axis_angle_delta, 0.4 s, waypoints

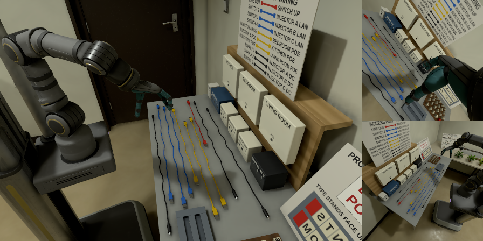R 338 -218 1092, 0 0 -100, 100 0 0, 81, tips 13 -10 103, 18 89 104, 3 90 105. Base. Camera 227 -795 1455, 27 77 -58, 93 -37 -7

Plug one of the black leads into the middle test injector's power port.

position: 0.1 0.1 0.0; rotation: -0.06 1.00 0.08 0.1
base: 8.6 8.2 -5.6
